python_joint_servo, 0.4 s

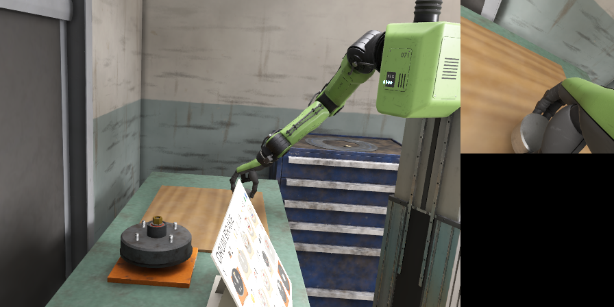R joints -38 53 106 -57 91, 283 -483 891, 0 -4 -100, 60 -80 4, 50, tips 16 16 124, 24 81 125, 6 81 125, -10 42 57. Torso joints 868. Base. Camera 1046 830 1380, -46 -86 -22, -89 45 6
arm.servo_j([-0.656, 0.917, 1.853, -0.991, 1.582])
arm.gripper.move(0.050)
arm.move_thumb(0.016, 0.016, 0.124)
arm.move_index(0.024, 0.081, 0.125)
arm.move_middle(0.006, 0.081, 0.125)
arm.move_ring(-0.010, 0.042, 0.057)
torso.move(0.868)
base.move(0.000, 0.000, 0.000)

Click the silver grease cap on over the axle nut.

arm.servo_j([-0.336, 0.851, 2.006, -1.609, 1.522])
arm.gripper.move(0.034)
arm.move_thumb(0.017, 0.032, 0.122)
arm.move_index(0.023, 0.072, 0.124)
arm.move_middle(0.006, 0.072, 0.123)
arm.move_ring(-0.010, 0.043, 0.056)
